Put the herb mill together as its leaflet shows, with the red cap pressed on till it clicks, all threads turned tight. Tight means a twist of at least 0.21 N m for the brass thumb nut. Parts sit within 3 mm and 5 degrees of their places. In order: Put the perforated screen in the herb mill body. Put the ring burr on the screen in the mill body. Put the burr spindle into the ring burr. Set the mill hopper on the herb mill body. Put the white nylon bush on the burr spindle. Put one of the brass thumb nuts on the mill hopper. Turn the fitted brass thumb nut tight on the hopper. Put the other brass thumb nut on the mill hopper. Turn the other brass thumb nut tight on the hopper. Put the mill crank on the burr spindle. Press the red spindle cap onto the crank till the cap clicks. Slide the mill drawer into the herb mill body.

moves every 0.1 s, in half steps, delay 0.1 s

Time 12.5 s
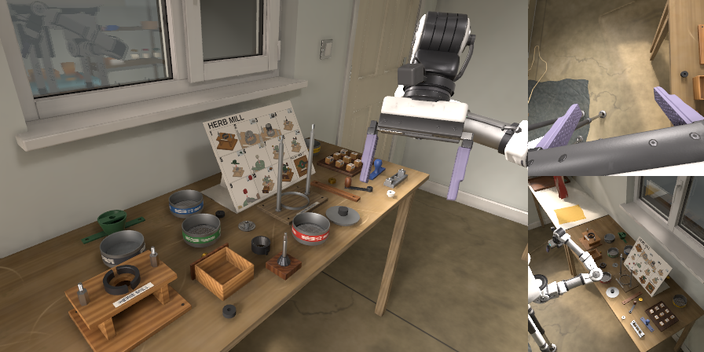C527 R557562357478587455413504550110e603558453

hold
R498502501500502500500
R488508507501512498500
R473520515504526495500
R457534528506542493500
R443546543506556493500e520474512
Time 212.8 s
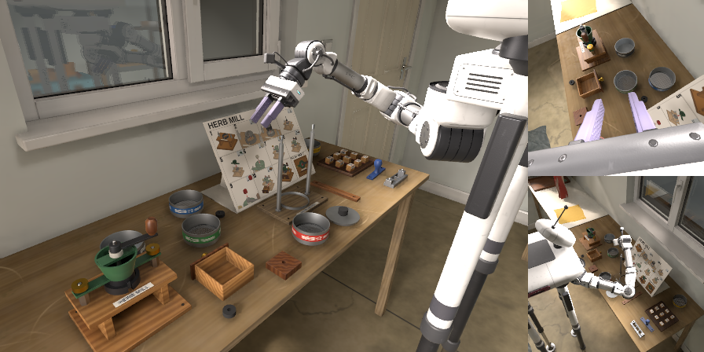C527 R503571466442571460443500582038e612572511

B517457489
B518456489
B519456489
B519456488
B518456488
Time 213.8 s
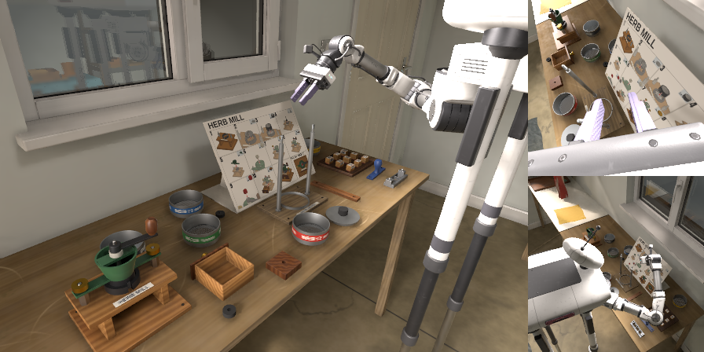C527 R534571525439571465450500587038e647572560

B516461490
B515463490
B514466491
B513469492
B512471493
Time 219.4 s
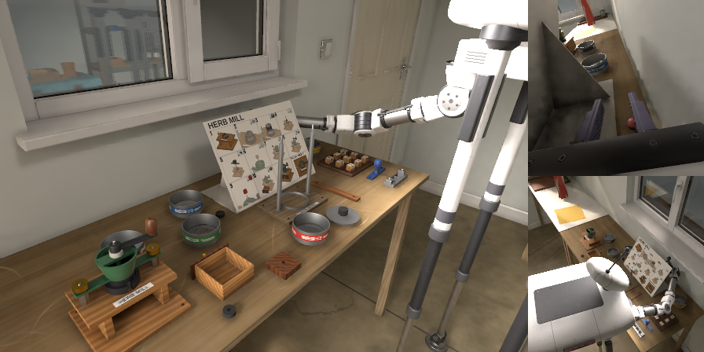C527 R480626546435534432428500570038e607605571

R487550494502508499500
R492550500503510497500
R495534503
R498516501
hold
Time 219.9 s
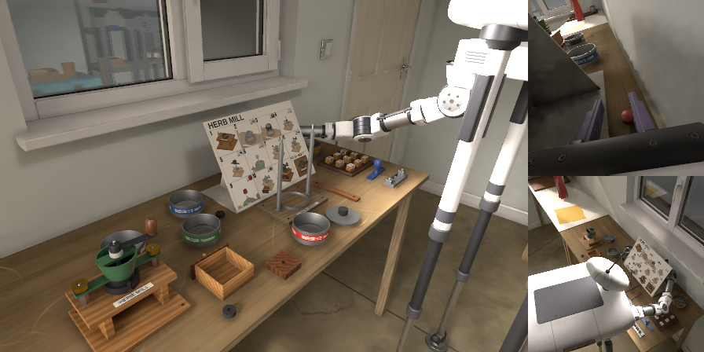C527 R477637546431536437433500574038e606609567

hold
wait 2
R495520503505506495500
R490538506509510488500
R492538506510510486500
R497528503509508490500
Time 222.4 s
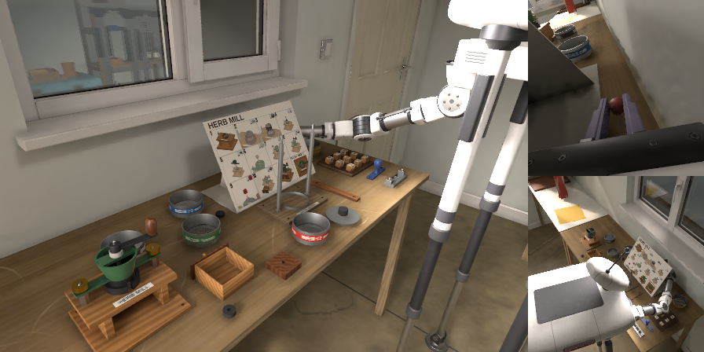C527 R476638546431539440434500575021e606608568

R520436510495488505500
R527448522
R533460532500496500500
R538472542502498499500
R543480547
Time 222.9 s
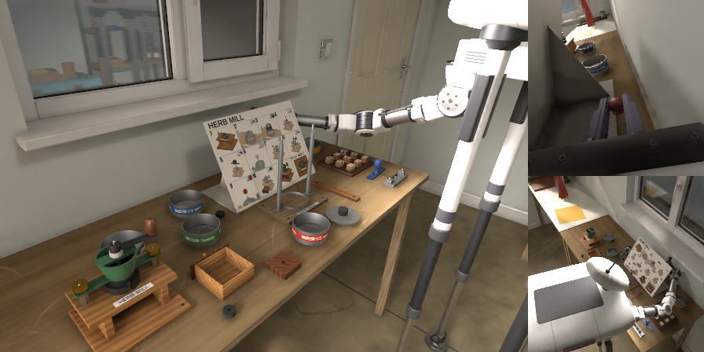C527 R483622550435534432428500569021e610605573

R545490549501500498500
R545498547
R548506546500502500500
R551512549500504500500
R554512552500504500500
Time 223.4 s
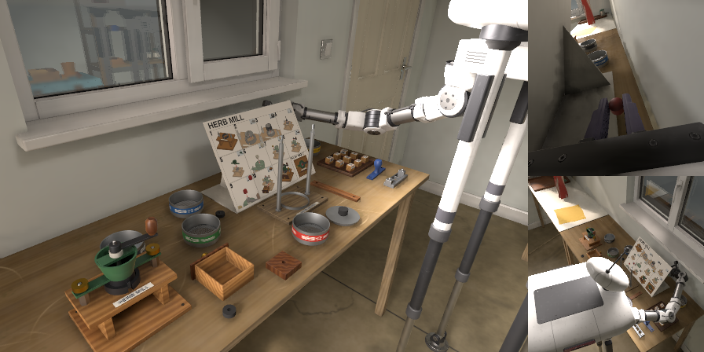C527 R496620563434535433429500570021e621606580

R559512557499504502500
R563512565498504501500
R571510567498504499500
R580500563500502500500
R589490553
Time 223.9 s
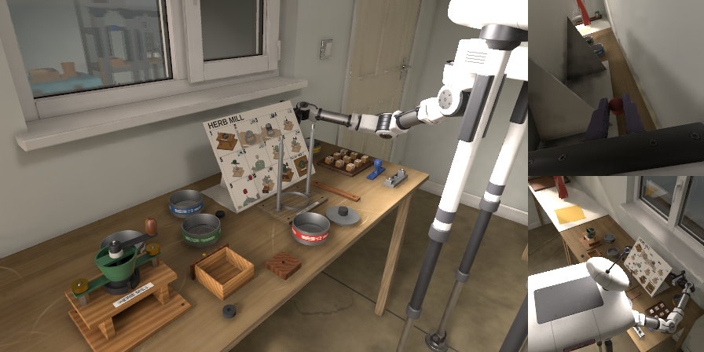C527 R513623579431534436432500573021e637610583

R595480538502502499500
R598468522503508497500
R591454502506516491500
R583442485509522488500
R570432469510526486500
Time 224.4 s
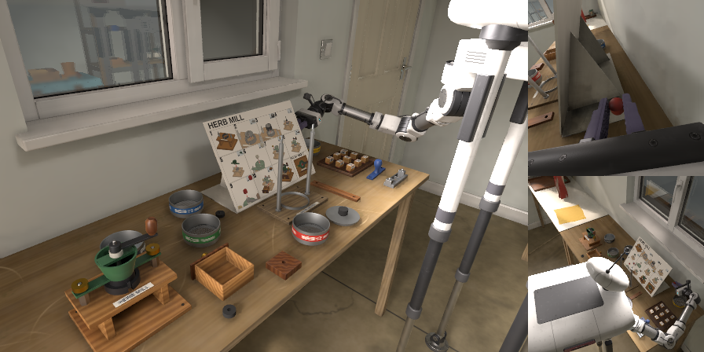C527 R538617587428538442437500578021e661613585

R558424462508528486500
R546416459508526486500
R540412459506526485500
R536410460506528485500
R533408461506528485500e521412529
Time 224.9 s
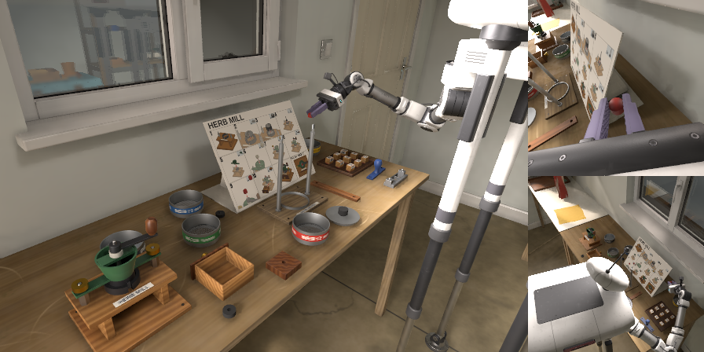C527 R554596577422552465459500591021e681601588

R531408463504526485500
R528410464502526484500
R523416467502524486500
R519430470501520488500
R509460482500512492500
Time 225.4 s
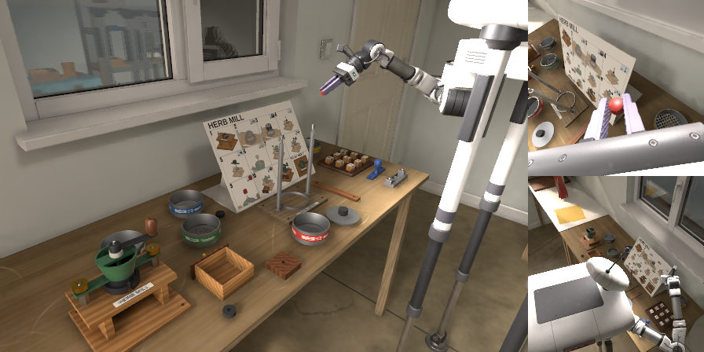C527 R562571567424564488483500599021e684574595

R504486495
hold
R499500502
hold
hold
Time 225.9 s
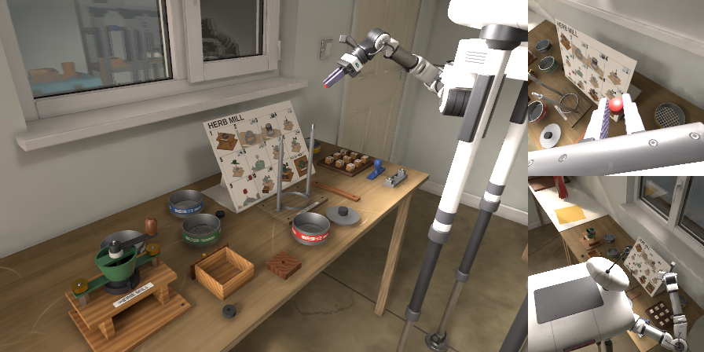C527 R563566565426567492489500599021e683566596

hold
B499503503
B498508506
B497512509
B496516512
B494519516
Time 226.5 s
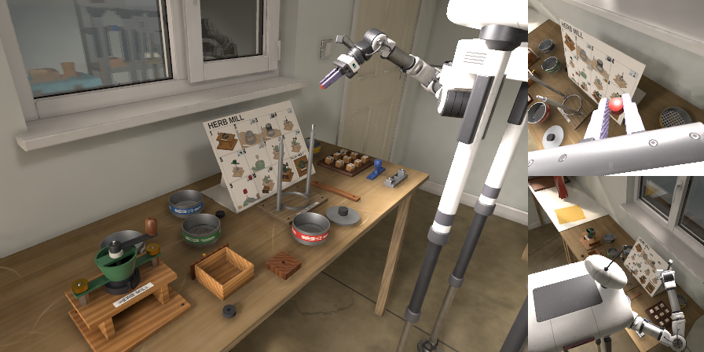C527 R558566559427567490487500599021e679566594

B493523519
B492526521
B492529523
B491532526
B490534528
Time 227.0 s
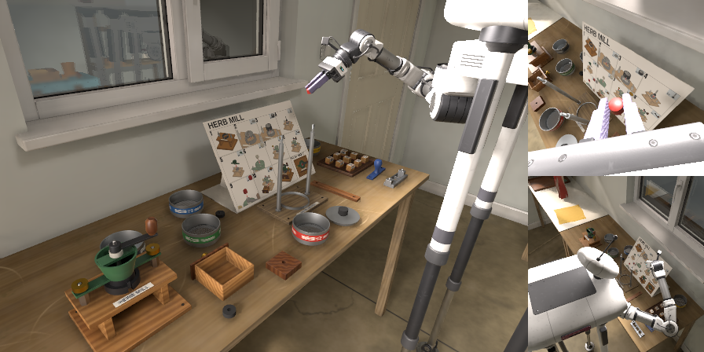C527 R542566537428567484479500598021e661566582

B489537530
B488539531
B488540532
B487541534
B487543535
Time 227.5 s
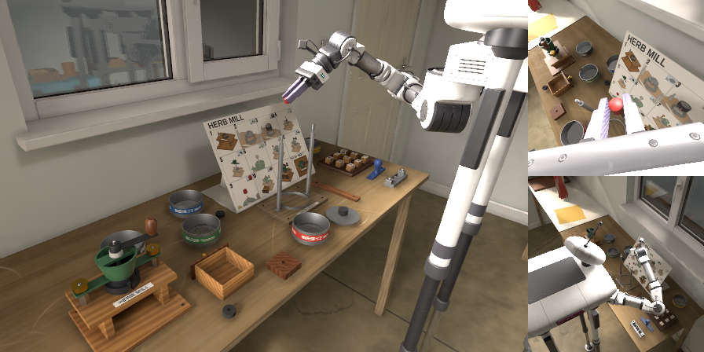C527 R521566501430567476468500595021e634566561

B487544535
B487544535
B487543536
B487543535
B487542534
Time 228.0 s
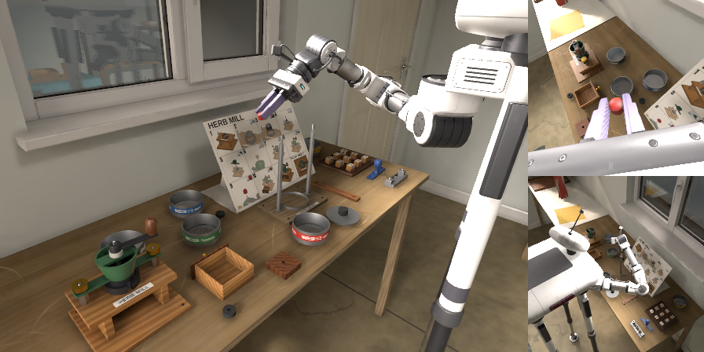C527 R502566458434567467455500589021e606566532

B487541533
B488540533
B489538531
B489536529
B490533527
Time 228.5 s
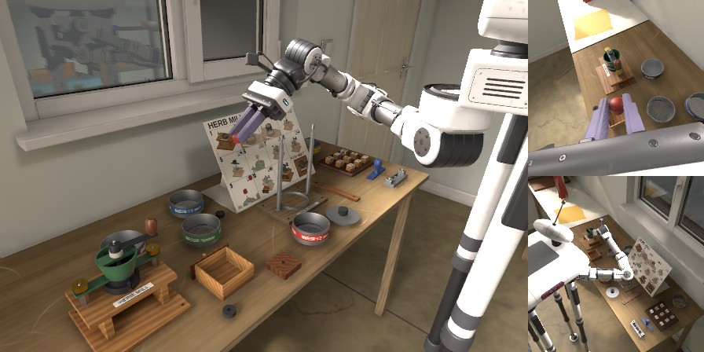C527 R489566416438567459444500583021e583566502

B491531525
B492528522
B493525520
B494521517
B495517514
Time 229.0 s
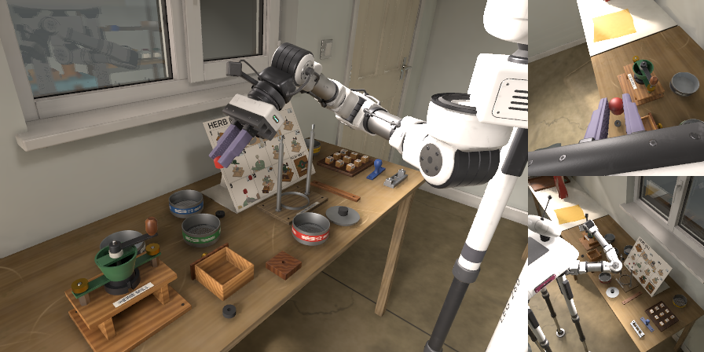C527 R484566386442567454437500578021e570566478

B496513511
B497510508
B498506505
hold
hold
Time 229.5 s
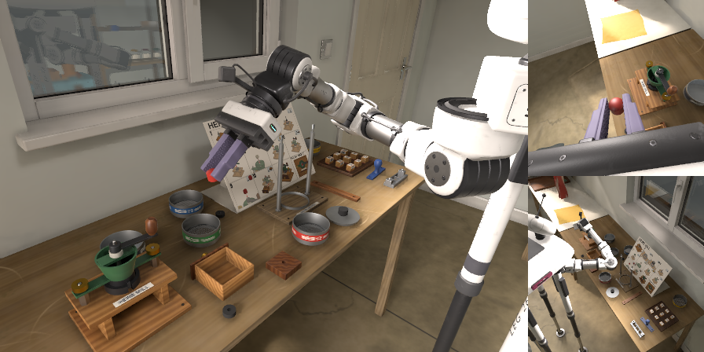C527 R483566374444567452435500576021e565566468

hold
hold
hold
hold
R496502501500502500500
R479512501498516501500
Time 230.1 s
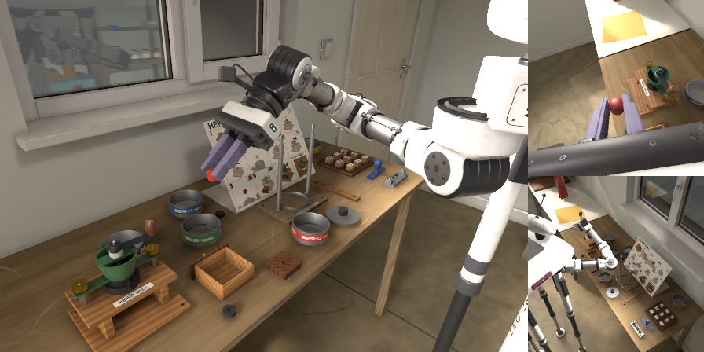C527 R483566375444567452435500576021e565566468

R461524500496530505500
R452530500496536507500
R451530499496536507500
R452530501496536507500
R452530501498536506500
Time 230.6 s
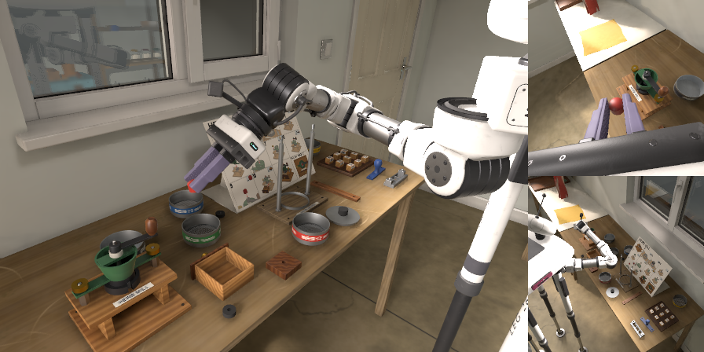C527 R473572375431563465455500590021e560564467

R453530504498538506500
R453530504498538508500
R453532504500538508500
R454532502500536506500
R454530502500536506500
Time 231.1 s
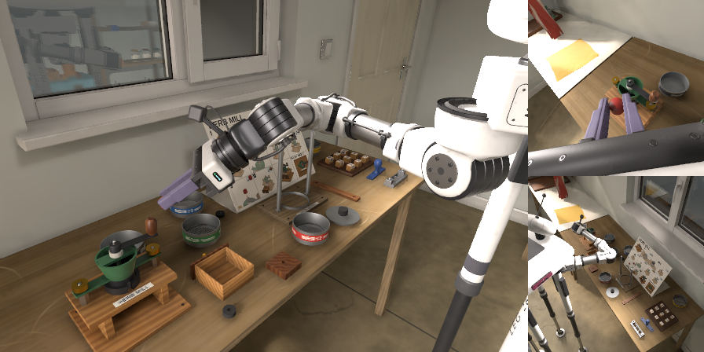C527 R460580376419558491488500599021e547565460

R454530502500538506500
R456530503500538508500
R458530503502536507500
R458532503502536507500e443498443
R462532502502534507500e448474447
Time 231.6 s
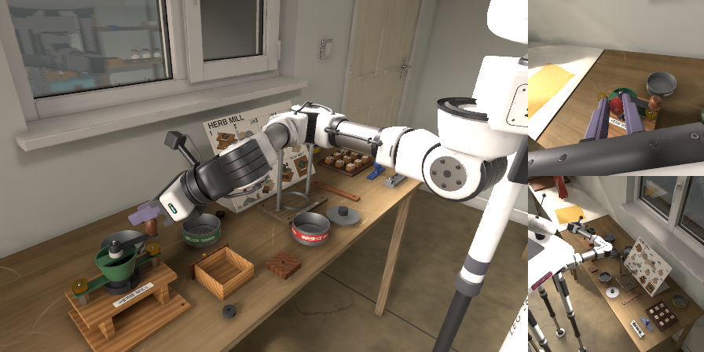C527 R448588377417552519523500597021e531567448

R472536503503526505500e462468458
R485538502501518502500e475474470
R494526500e488476484
R498512499500502500500e494480490
Re500488500
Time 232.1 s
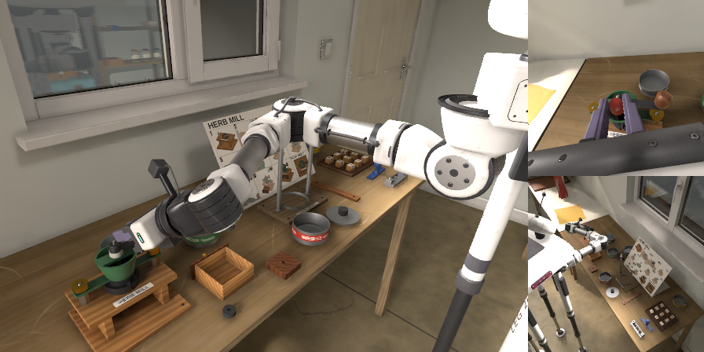C527 R441597377421548538543500590021e522561438

R500500500
hold
hold
R476508512502502499500
R454514523
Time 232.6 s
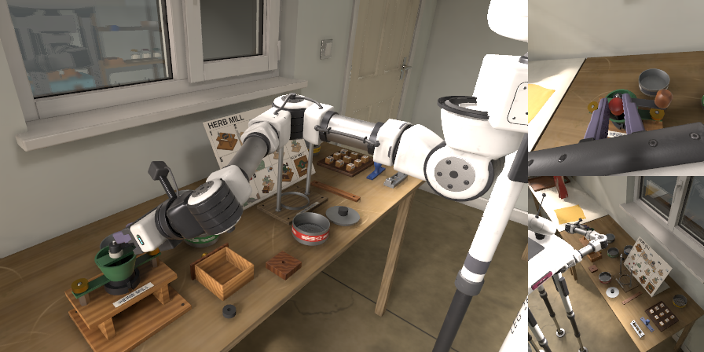C527 R441598377421548538543500590021e522559438

R459516520
R478512511
R493508504
R498504501
hold
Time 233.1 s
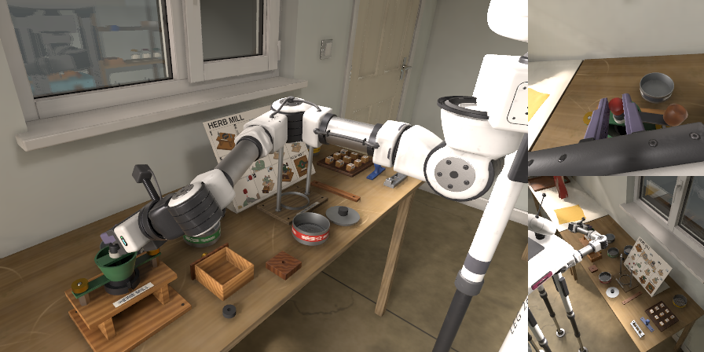C527 R433601381422548539544499590021e521561437

hold
R500504500
R500508500501500498500
R500508500
R500508500
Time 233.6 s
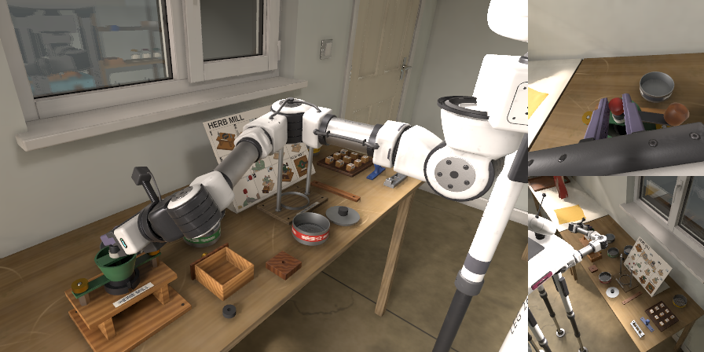C527 R433602381422549539544498590021e521561437

hold
hold
hold
R500504500
R500510500
R500510500
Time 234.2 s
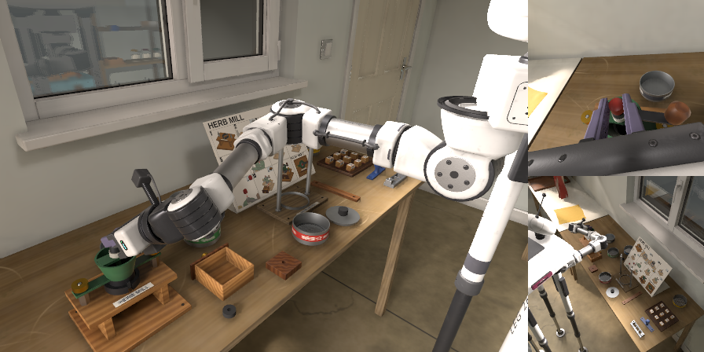C527 R433603381422549539544498590021e521562437

R502512501
hold
hold
hold
R500504500
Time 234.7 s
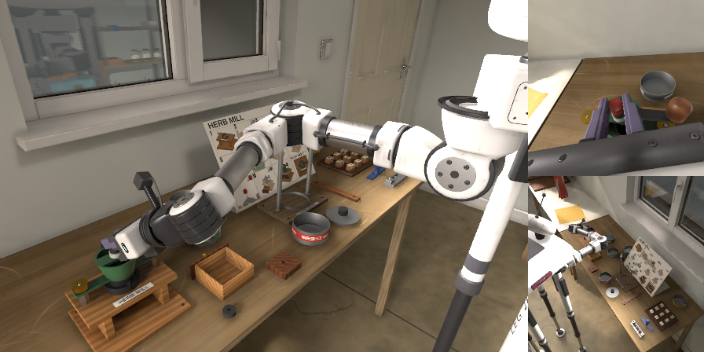C527 R433604381421548539544499590021e521563437

R500498500
hold
hold
R501496502
hold
